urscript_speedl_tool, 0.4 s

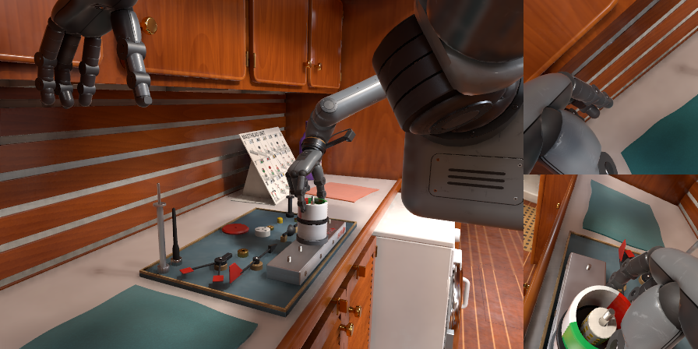R 119 251 892, 13 98 -15, -73 -1 -69, 46, tips 16 4 124, 27 86 125, 6 45 63, -14 42 56. L -182 -7 446, 0 100 0, 87 0 -50, 96, tips 17 13 122, 29 -106 123, 6 -107 125, -18 -107 121. Base. Camera 390, 0 20 98, 100 1 0

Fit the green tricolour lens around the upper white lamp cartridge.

speedl(in_tool([-0.001, 0.000, -0.003, 0.01, -0.02, 0.00]), a=5) # right
rq_move(174) # right
set_thumb([0.000, 0.000, 0.000]) # right
set_index([0.000, 0.000, 0.000]) # right
set_middle([0.000, 0.000, 0.000]) # right
set_ring([0.000, 0.000, 0.000]) # right
speedl(in_tool([0.000, 0.000, 0.000, 0.00, 0.00, 0.00]), a=5) # left
rq_move(0) # left
set_thumb([0.000, 0.000, 0.000]) # left
set_index([0.000, 0.000, 0.000]) # left
set_middle([0.000, 0.000, 0.000]) # left
set_ring([0.000, 0.000, 0.000]) # left
set_base([0.000, 0.000, 0.000])
